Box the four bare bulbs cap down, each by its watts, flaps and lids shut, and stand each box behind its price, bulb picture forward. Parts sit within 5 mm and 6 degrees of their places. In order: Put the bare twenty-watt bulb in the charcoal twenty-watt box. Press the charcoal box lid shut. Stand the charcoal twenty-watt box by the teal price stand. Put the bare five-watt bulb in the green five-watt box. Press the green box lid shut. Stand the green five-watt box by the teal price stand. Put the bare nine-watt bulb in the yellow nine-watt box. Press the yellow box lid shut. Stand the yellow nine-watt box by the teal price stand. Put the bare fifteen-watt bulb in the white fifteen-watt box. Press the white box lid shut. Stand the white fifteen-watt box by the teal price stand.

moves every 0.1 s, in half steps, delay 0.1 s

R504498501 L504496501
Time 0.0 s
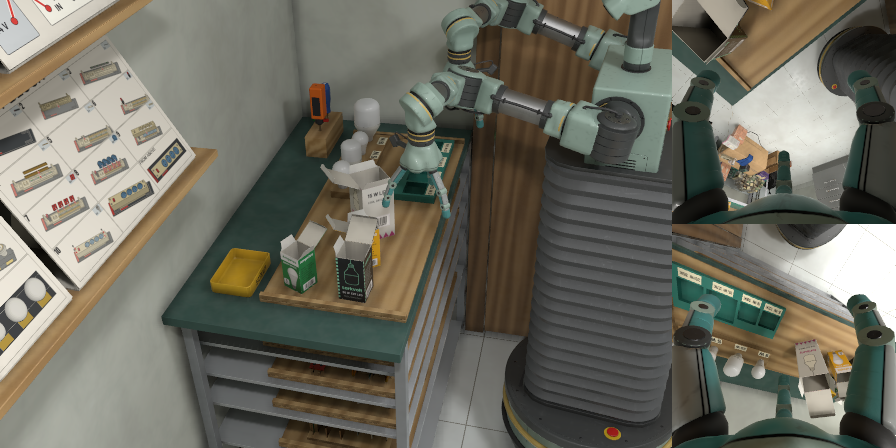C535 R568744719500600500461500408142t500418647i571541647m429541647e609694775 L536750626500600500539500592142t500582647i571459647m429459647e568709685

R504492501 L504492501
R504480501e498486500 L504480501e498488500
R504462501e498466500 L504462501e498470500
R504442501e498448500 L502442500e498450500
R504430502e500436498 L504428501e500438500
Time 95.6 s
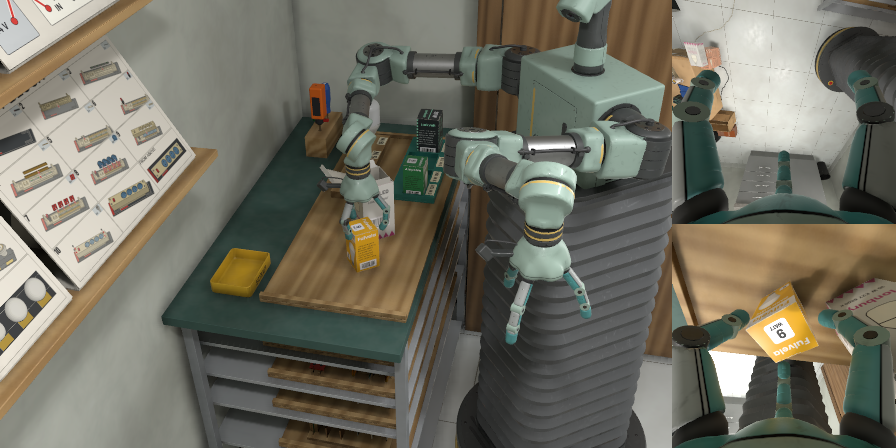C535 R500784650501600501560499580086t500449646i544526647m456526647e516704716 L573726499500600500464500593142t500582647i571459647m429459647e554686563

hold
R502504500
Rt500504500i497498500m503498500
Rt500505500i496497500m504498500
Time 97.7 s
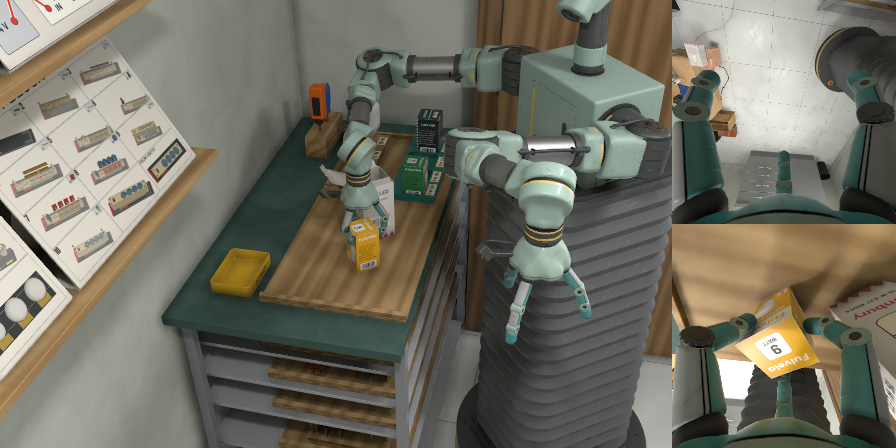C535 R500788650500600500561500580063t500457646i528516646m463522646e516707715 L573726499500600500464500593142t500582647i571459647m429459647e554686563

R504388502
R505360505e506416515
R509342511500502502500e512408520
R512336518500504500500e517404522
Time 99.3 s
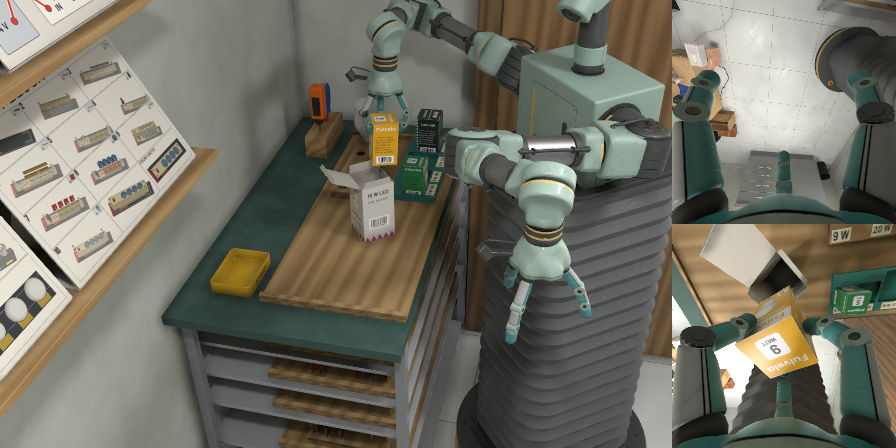C535 R519734690494600496581507558063t500457646i527516646m463522646e547687757 L573726499500600500464500593142t500582647i571459647m429459647e554686563

R574540646496532503500
R574540646496532503500
R574540646496532503500e670610544
R574540644496532503500e678590529
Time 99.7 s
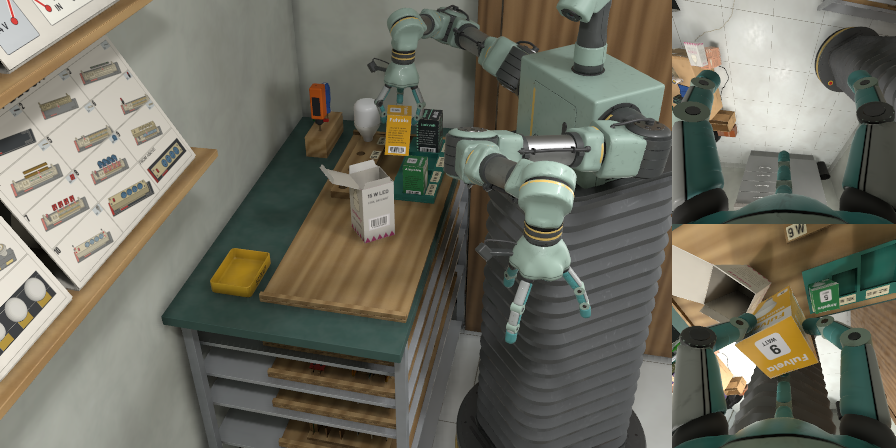C535 R530740714491599494590511541063t500457646i527516646m463522646e572705773 L573726499500600500464500593142t500582647i571459647m429459647e555686563

R571534640498528504500e673558516
R566526629498522502500
R555516610500514502500
R544510586i494496498
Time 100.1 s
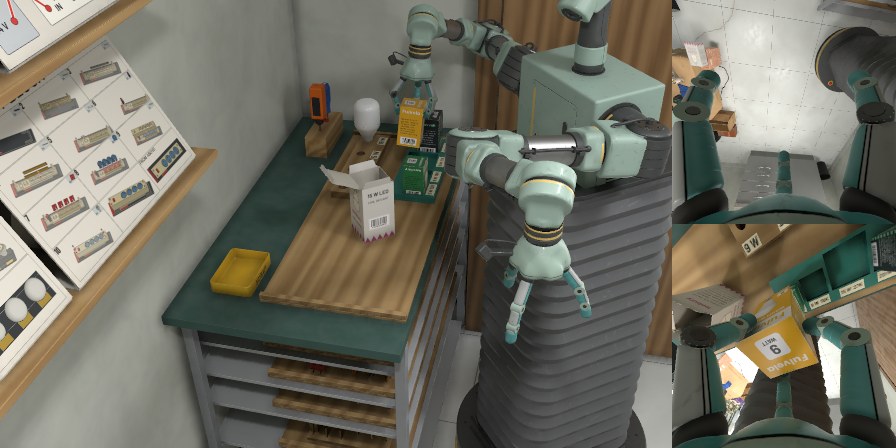C535 R541747736488599492596514526063t500457646i527516646m463522646e601718776 L573726499500600500464500593142t500582647i571459647m429459647e555686563

R529514558
R518520536
R510530517
R507540507e515522494
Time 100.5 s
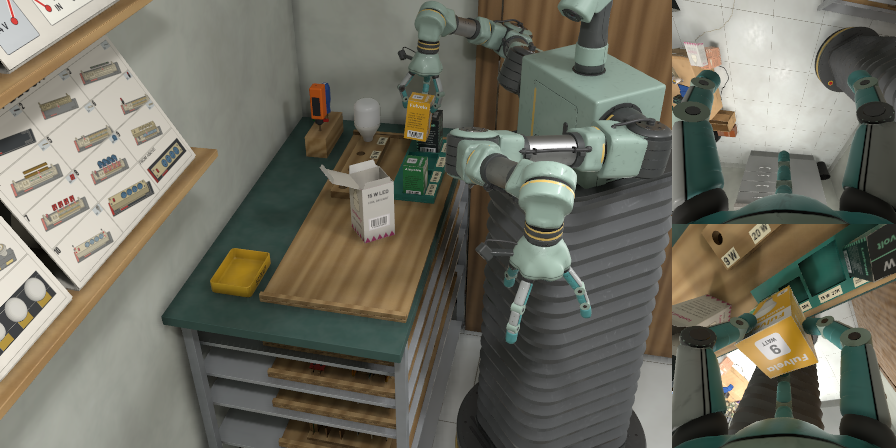C535 R546749748487599492596514523063t500457646i528516646m463522646e614719775 L573726499500600500464500593142t500582647i571459647m429459647e555686563

R504562501e511538489
R504584499e514552484
R502604498
R502610498502500500500
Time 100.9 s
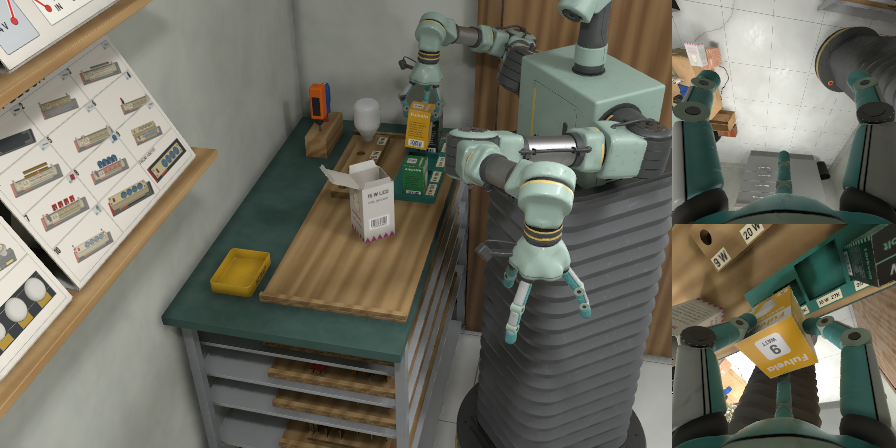C535 R547759749488599493596514523063t500457646i528516646m463522646e617724774 L573726499500600500464500593142t500582647i571459647m429459647e554686563

R502606498e518536486
R502590498e515516492
R504560499e510504497
Re506500499
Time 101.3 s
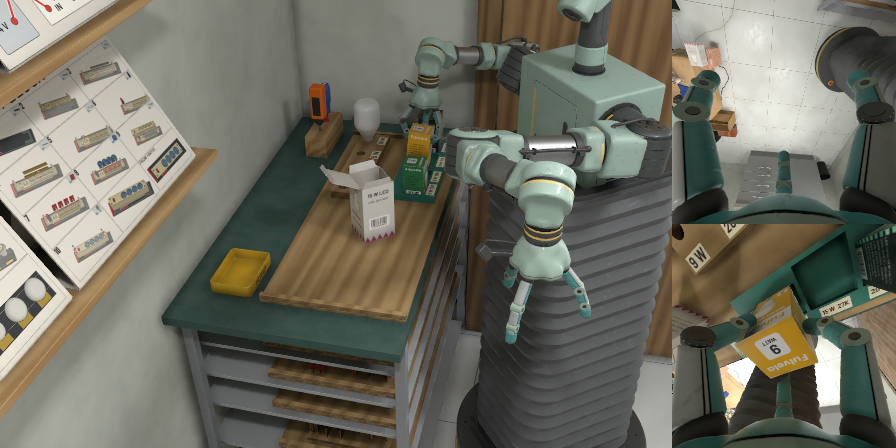C535 R546776749488599493596513523063t500457646i528516646m463522646e620730771 L573726499500600500464500593142t500582647i571459647m429459647e554686563

hold
hold
hold
hold
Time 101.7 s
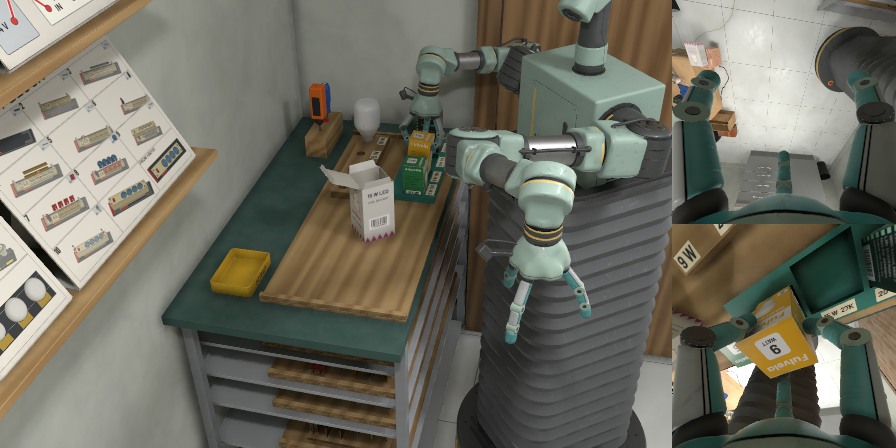C535 R547780749488599493596513523063t500457646i528516646m463522646e622730771 L573726499500600500464500593142t500582647i571459647m429459647e554686563

R502502498498500502500
R502506498
R504510499496500501500
R504512501496500501500e506502499
R508510501e508494501
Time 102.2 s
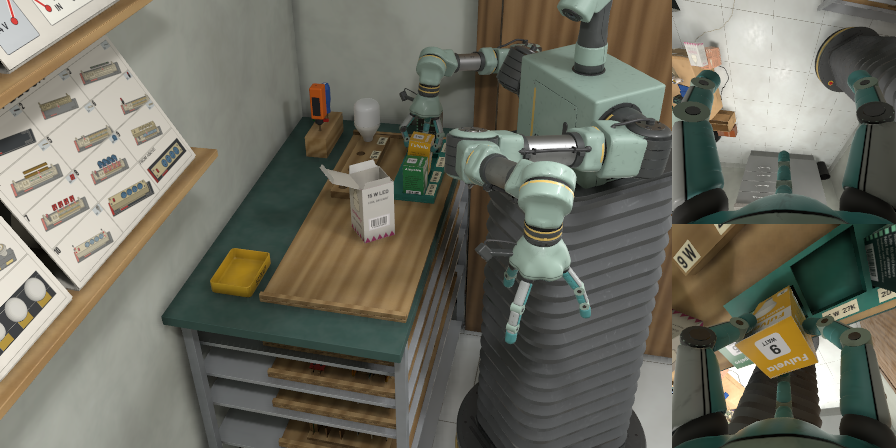C535 R547781749487599492596514523063t500457646i528516646m463522646e622731771 L573726499500600500464500593142t500582647i571459647m429459647e554686563

R512506503498500502500e510488501
R514500504e512486502
R515498506e514490500
R515498506e512492500
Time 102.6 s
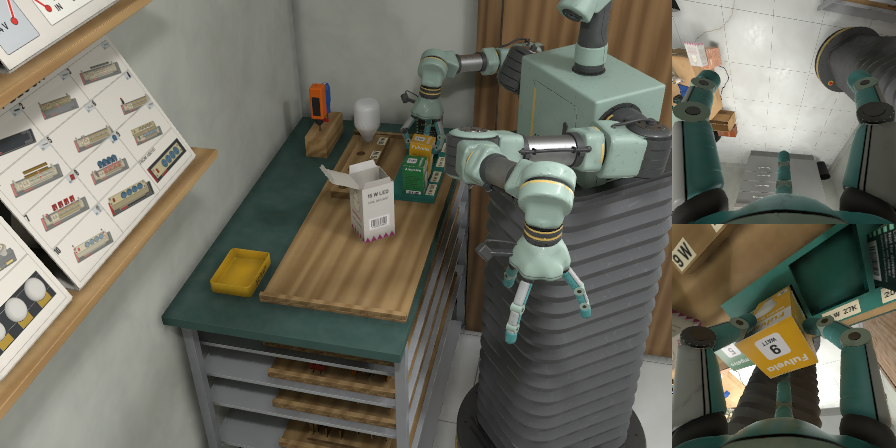C535 R548783750487599491596515523063t500457646i528516646m463522646e624730770 L573726499500600500464500593142t500582647i571459647m429459647e554686563

R510498503502500498500
R502500498505500493500i495495499
R495502495505500489500
R491504493508500487500
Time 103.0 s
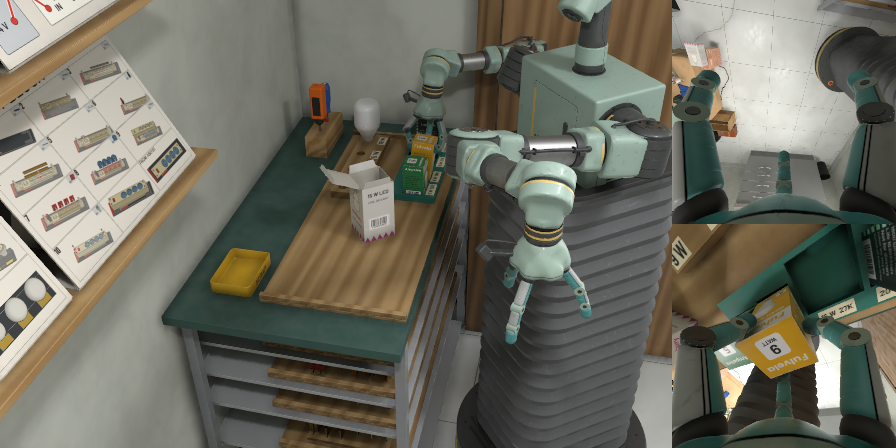C535 R549783750487599491596514523063t500457646i528516646m463522646e625728771 L573726499500600500464500593142t500582647i571459647m429459647e554686563

R491504493508500487500
R491504491508500487500
R493504493508500487500
R493506493
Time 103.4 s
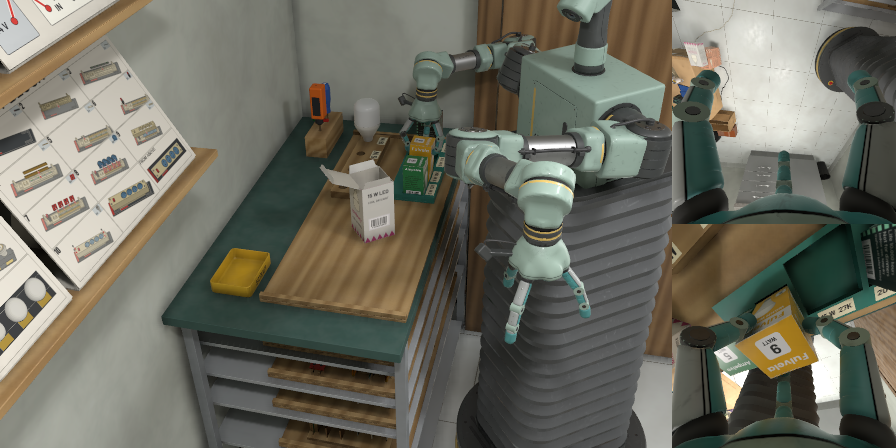C535 R547784749494600495597507523063t500457646i528515646m463521646e618725773 L573726499500600500464500593142t500582647i571459647m429459647e554686563

R495508495503500494500
R497512496
R499510496i494496498m509492498
R501506496
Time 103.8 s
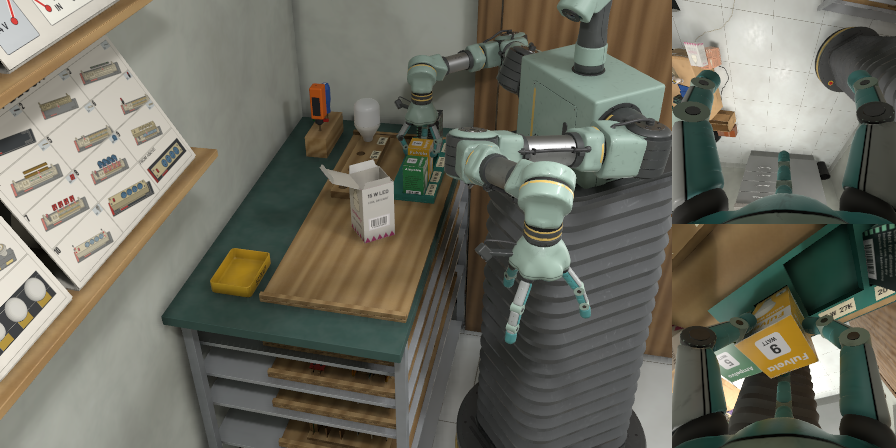C535 R546786749499600497597502523063t500457646i528515646m463522646e613724774 L573726499500600500464500593142t500582647i571459647m429459647e554686563

R500502498
hold
hold
hold
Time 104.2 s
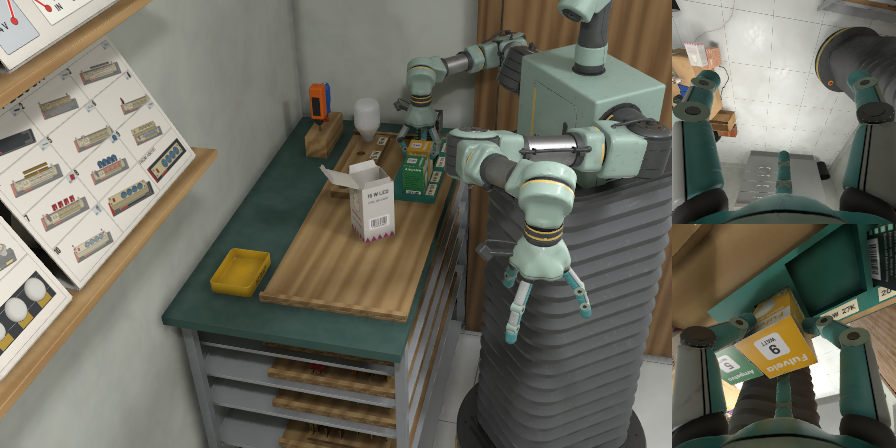C535 R546787748499600497597502523062t500457646i528515646m462521646e612724774 L573726499500600500464500593142t500582647i571459647m429459647e554686563

Rt500504499i497498499m505496499
Rt500499500i499500500m501500500
Rt500499500i501501500m499501500
Rt500498500i503501500m498501500
Rt500497500i504502500m497501500
Rt500492500i511506500m493503500
Rt500494500i513508500m493503500
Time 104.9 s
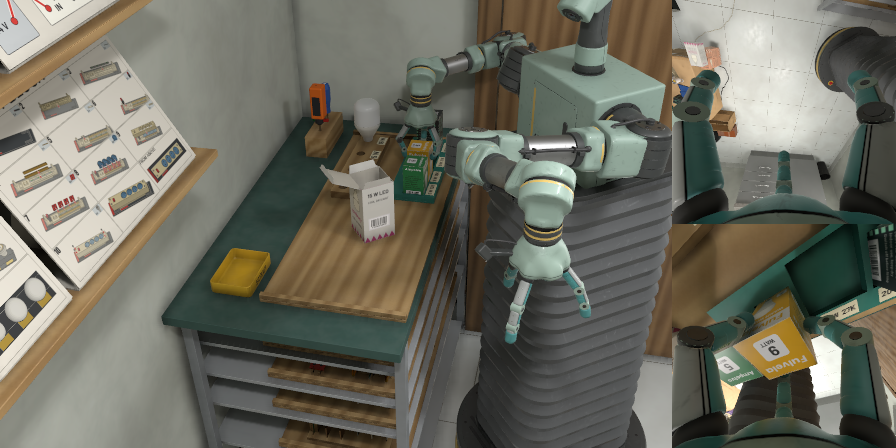C535 R545788749499600497597502523068t500454646i530516646m460523646e612725774 L573726499500600500464500593142t500582647i571459647m429459647e554686563

Rt500498500m497502500
Ri506504500m501500500
hold
R502482498t500501500e494502499
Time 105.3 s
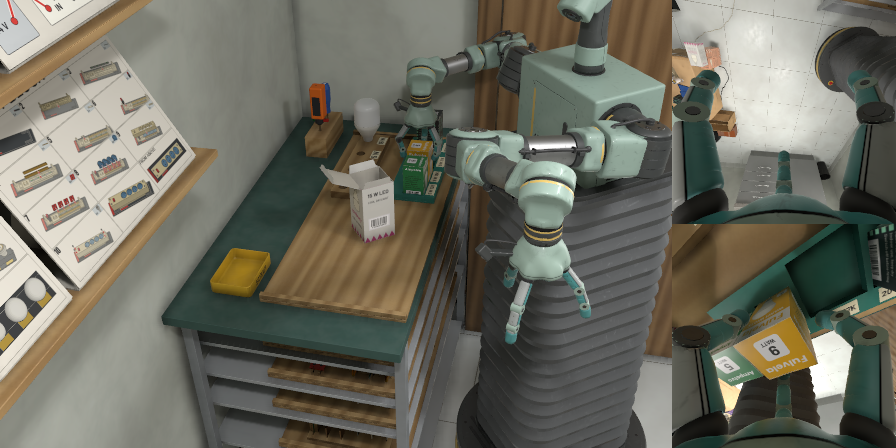C535 R545787748499600497597502523085t500449646i542524646m455525646e612725774 L573726499500600500464500593142t500582647i571459647m429459647e554686563

R502458498
R499424504
R492394515500498500500e484454512
R477388539500496500500t500499500i501501500e472448513
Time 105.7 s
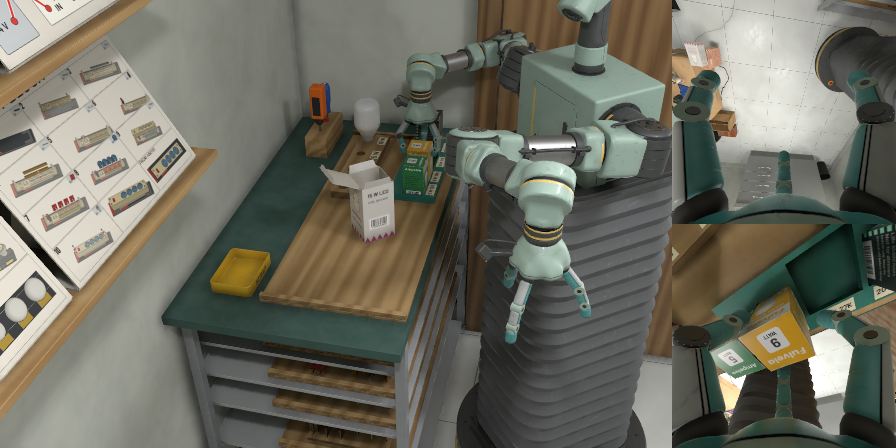C535 R545783749499600497597502523084t500450647i543524646m456525646e612723775 L573726499500600500464500593142t500582647i571459647m429459647e554686563

R455402571500494500500e460444513
R437430599502492498500i502501500m499501500e450450512
R425456615502490498500t500499500e440458509
R420474623502490498500t500499500m498501500e431464505
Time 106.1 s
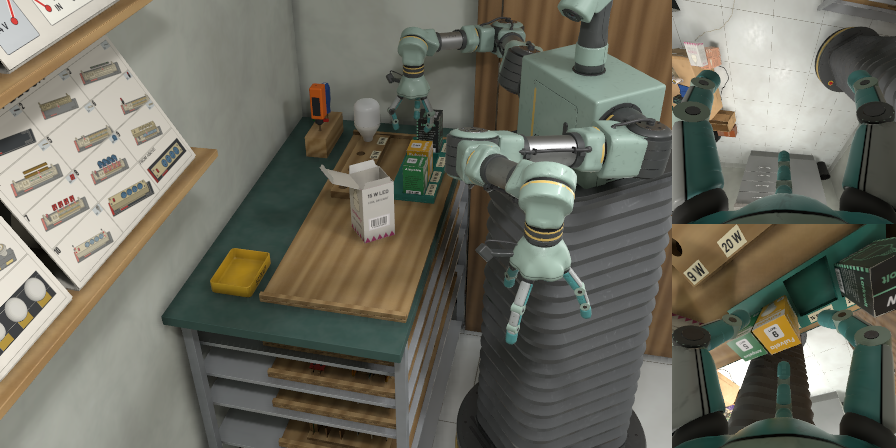C535 R539767758499600497597502526085t500449647i544525646m456525646e608715777 L573726499500600500464500593142t500582647i571459647m429459647e554686563

R419484627502490500500t500499500i501501500e423468502
R419488629504490501500t500498500i501501500e413466499
R419490627504490501500e404468494
R419490627504488501500t500498500i502501500m499501500e393474486
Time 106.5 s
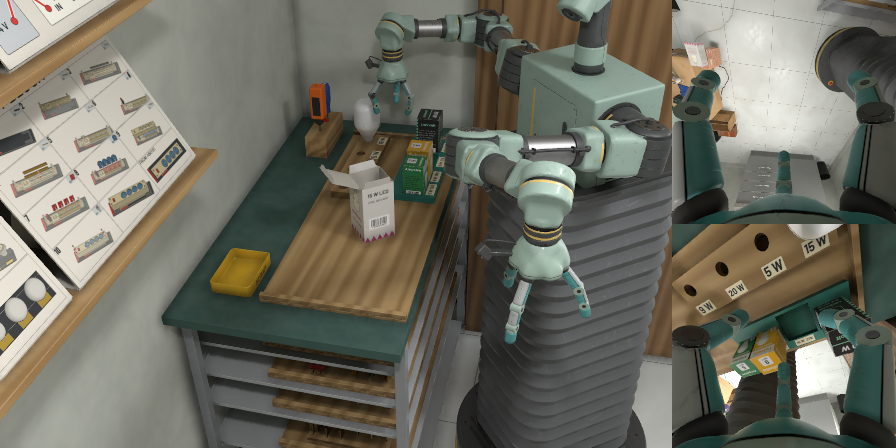C535 R526764778500600497595501531088t500448647i545526646m455526646e597709777 L573726499500600500464500593142t500582647i571459647m429459647e554686563

R422494623504488501500
R429500612
R444508590504492501500
R464508560
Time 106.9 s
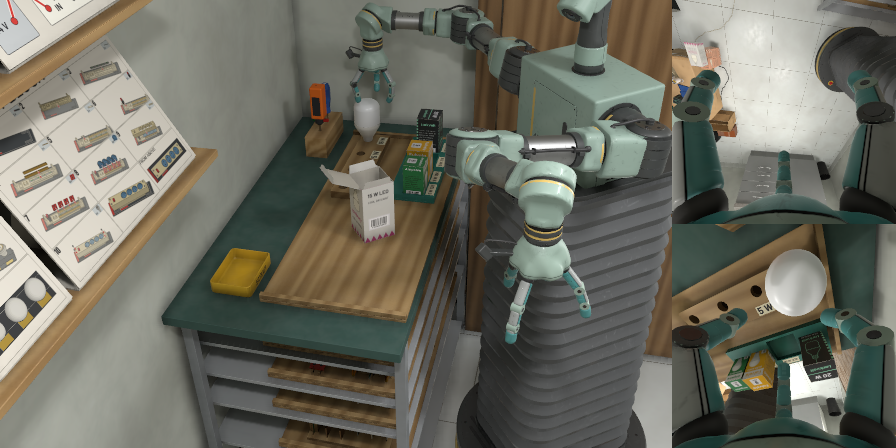C535 R513763798500600498593500537091t500446646i546527646m454527646e580705775 L573726499500600500464500593142t500582647i571459647m429459647e555686563

R484504532
hold
R503498504504500502500
hold
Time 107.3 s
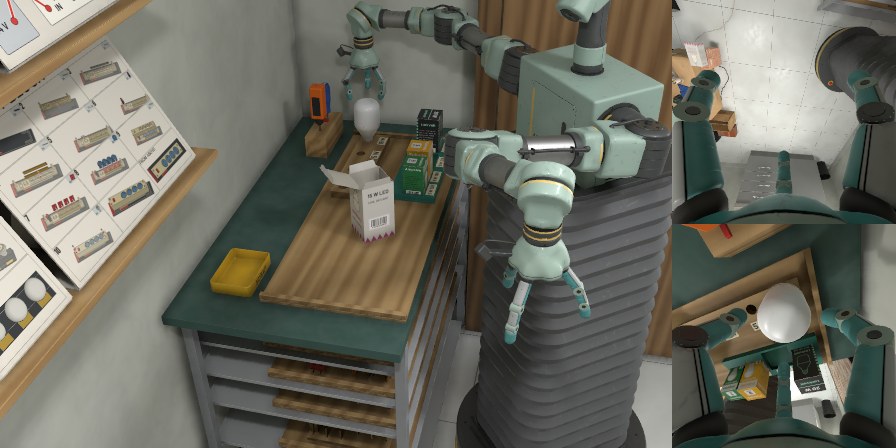C535 R508765806500600499592500539091t500446646i547527646m454527646e570703772 L573726499500600500464500593142t500582647i571459647m429459647e555686563

hold
R502496498
R502498498i499500500
R502512496
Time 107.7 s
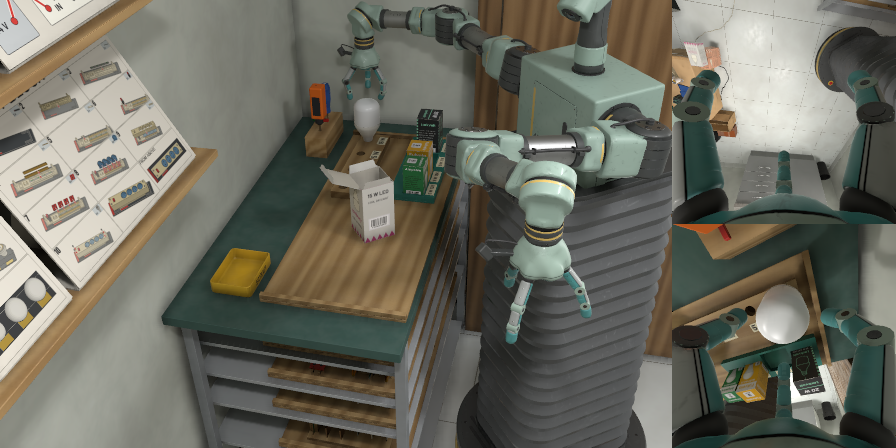C535 R508765806500600500592500539091t500446646i547527646m454527646e571703772 L573726499500600500464500593142t500582647i571459647m429459647e555686563

R502528496t500501500i499499500m501499500
R504546499
R502554498
R502552498500500500500t500501500
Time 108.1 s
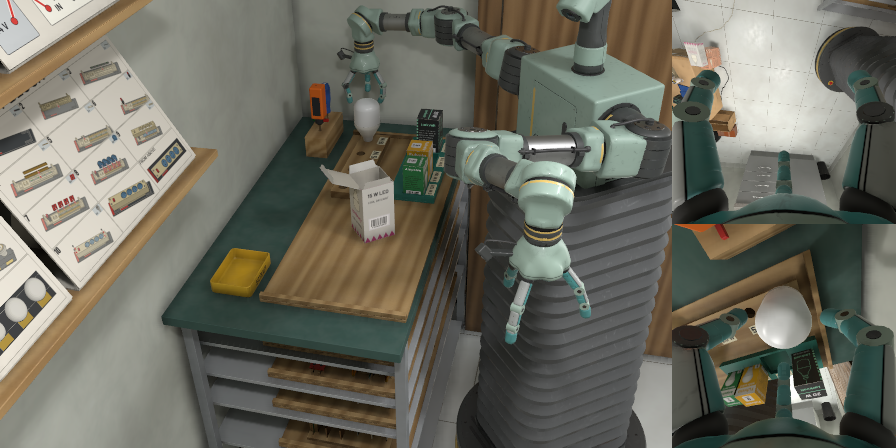C535 R508769806500600500592500539090t500447647i546526646m454526646e570704772 L573726499500600500464500593142t500582647i571459647m429459647e555686563

R502544498
R504528499
hold
hold
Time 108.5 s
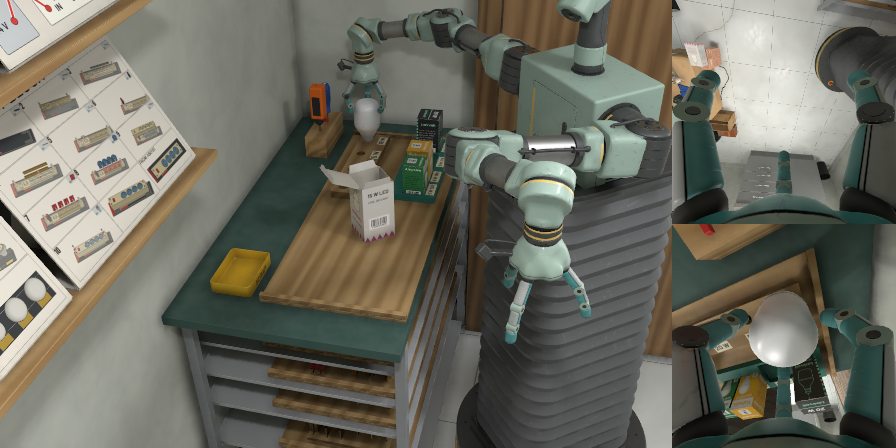C535 R508777806500600500592500539089t500447647i546526646m455526646e568704771 L573726499500600500464500593142t500582647i571459647m429459647e555686563

Rt500504500i496498500m504498500
Rt500505500i495498500m505497500
Rt500505500i495498500
Rt500505500i496498500m505498500
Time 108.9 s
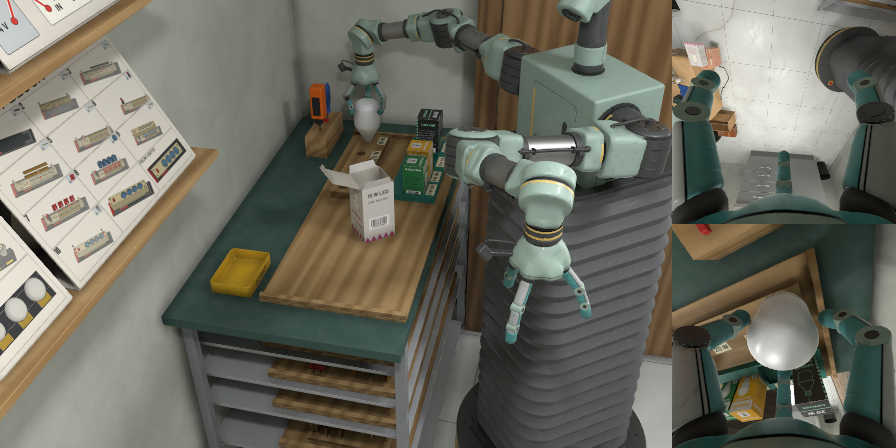C535 R508778806500600500592500539083t500451647i543525646m457524646e568704771 L573726499500600500464500593142t500582647i571459647m429459647e555686563

Rt500505500i496497500m504498500
Rt500501500i500499500m501500500
Rt500503500i495497500m504497500
Rt500507499i490495499m509494499
